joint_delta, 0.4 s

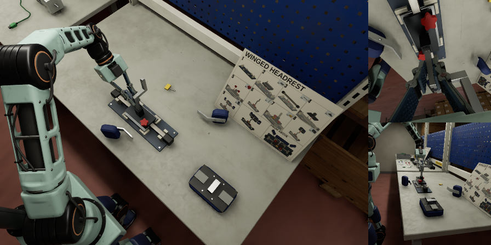R joints -47 44 -5 86 -21 74 142, 444 243 1015, 2 -53 -85, 100 1 1, 13. Torso joints 437. Base. Camera 210 -247 1830, 33 30 -90, 68 -73 0

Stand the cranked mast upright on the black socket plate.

R498509498502498491505487 B500500500
